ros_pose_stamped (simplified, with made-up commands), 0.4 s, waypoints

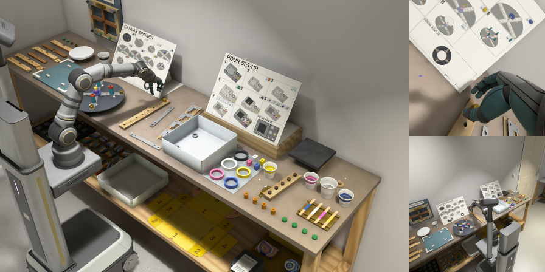R 603 -49 924, 0 3 -100, 100 5 0, 30, tips 13 18 104, 20 61 105, 5 61 105. Base. Camera -814 -1631 2248, 60 52 -61, 66 -75 -1
pose: {position: {x: 0.6025, y: -0.0491, z: 0.9242}, orientation: {x: -0.689, y: -0.724, z: -0.011, w: 0.013}}
gripper: {position: 0.0303}
thumb: {thumb_x: 0.0127, thumb_y: 0.0180, thumb_z: 0.1042}
index: {index_x: 0.0197, index_y: 0.0609, index_z: 0.1053}
middle: {middle_x: 0.0054, middle_y: 0.0609, middle_z: 0.1053}
base: {forward: 0.0000, left: 0.0000, turn_left: 0.000}

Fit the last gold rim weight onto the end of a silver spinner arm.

pose: {position: {x: 0.6286, y: -0.0849, z: 0.9090}, orientation: {x: -0.705, y: -0.709, z: -0.001, w: 0.001}}
gripper: {position: 0.0304}
thumb: {thumb_x: 0.0129, thumb_y: 0.0177, thumb_z: 0.1043}
index: {index_x: 0.0196, index_y: 0.0606, index_z: 0.1052}
middle: {middle_x: 0.0054, middle_y: 0.0610, middle_z: 0.1052}
base: {forward: 0.0000, left: 0.0002, turn_left: 0.000}
